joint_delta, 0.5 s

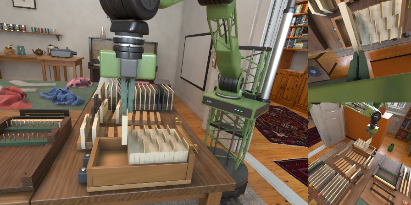R joints -11 49 64 0 67 -47, 1034 185 193, 0 0 -100, -85 53 0, 2. Torso joints 577. Base. Camera 1241 492 346, -65 -69 -31, -74 67 7

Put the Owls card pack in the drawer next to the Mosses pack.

R499520529499452501498
